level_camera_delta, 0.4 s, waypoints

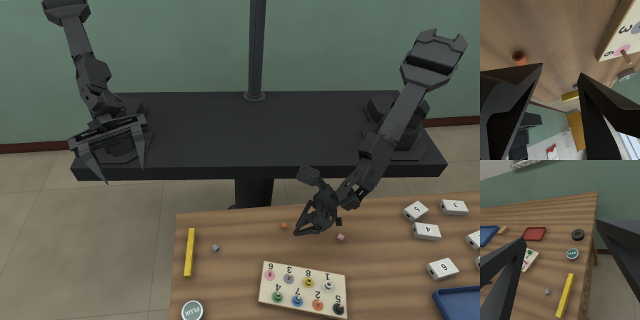R -221 418 358, 44 29 -85, -89 6 -45, 66. L 146 662 379, -62 77 -13, -35 -42 -84, 34. Camera 1525, 0 73 68, 100 0 0

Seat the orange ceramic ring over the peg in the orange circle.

R500500500500500500500 L495516532546473515500
